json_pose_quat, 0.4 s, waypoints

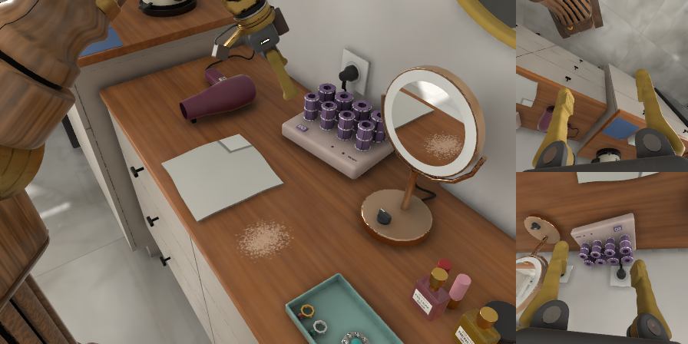R 531 -432 206, 15 -38 -91, 93 36 0, 100. L 398 181 275, 0 0 -100, 0 100 0, 100. Camera -177 -562 622, 71 19 -68, 23 -97 -4
{"right": {"position": [0.531, -0.432, 0.206], "rotation": [0.170, 0.551, 0.808, -0.118], "gripper": 0.100}, "left": {"position": [0.398, 0.181, 0.275], "rotation": [0.001, 0.000, -1.000, -0.001], "gripper": 0.100}}

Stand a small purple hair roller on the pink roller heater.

{"done": true}
